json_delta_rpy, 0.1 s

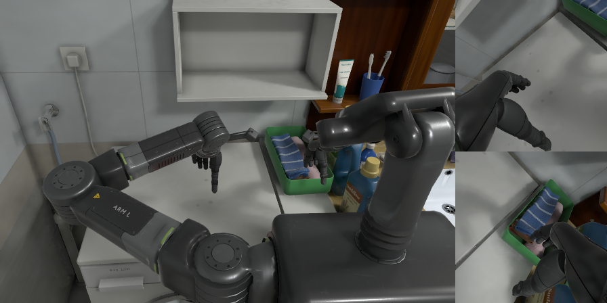R 503 -89 137, -14 -3 -99, 97 19 -14, 90, tips 15 -5 124, 21 100 125, 4 100 126, -12 99 122, -27 97 106. L 442 231 173, -10 -1 -100, -99 -10 10, 96, tips 15 12 123, 21 -106 124, 4 -106 125, -13 -107 122, -28 -105 102. Base. Camera -301 249 786, 81 -7 -58, -6 -100 3

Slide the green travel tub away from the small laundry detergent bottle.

{"right": {"position": {"x": -10.6, "y": 2.9, "z": 3.8}, "rotation": {"roll": 0.0, "pitch": 0.2, "yaw": -0.7}, "grip": 1.00, "index": {"index_x": 0.0, "index_y": 1.9, "index_z": -0.5}}}
